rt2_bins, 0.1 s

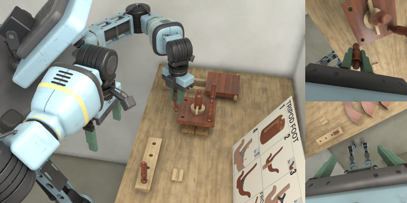R 363 -39 359, 0 0 -100, 0 -100 0, 110. L 404 375 160, 0 0 -100, 91 -41 0, 20. Base. Camera 745 -603 1018, -31 70 -64, 91 40 0

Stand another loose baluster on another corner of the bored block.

0 128 128 128 128 128 128 0 129 146 129 128 128 134 253 128 128 128
